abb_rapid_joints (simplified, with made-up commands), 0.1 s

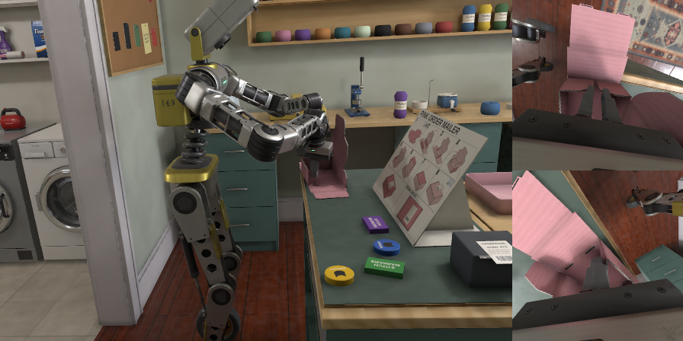R joints 57 36 -71 104 72 -80 -7, 416 -79 914, 0 27 -96, -93 35 10, 0. L joints 57 26 -67 101 57 -99 -24, 437 81 930, 9 0 -100, 100 2 9, 15. Torso joints 479. Base. Camera 323 -1507 1375, -7 95 -30, 100 6 -5
T_ROB_R: MoveAbsJ [57.3,36.0,-71.1,103.6,71.6,-80.4,-6.7], v10, fine, tool0;
T_ROB_R: g_MoveTo 0.0;
T_ROB_L: MoveAbsJ [57.2,25.6,-67.0,100.6,57.1,-99.3,-23.5], v10, fine, tool0;
T_ROB_L: g_MoveTo 15.2;
Set_torso [478.8];
Set_base [0.0,0.0,0.0];

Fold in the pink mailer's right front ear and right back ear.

T_ROB_R: MoveAbsJ [57.4,33.2,-71.8,103.8,72.1,-82.5,-3.5], v150, fine, tool0;
T_ROB_L: MoveAbsJ [56.9,25.5,-67.2,100.2,57.1,-99.0,-23.8], v30, fine, tool0;
T_ROB_L: g_MoveTo 16.0;
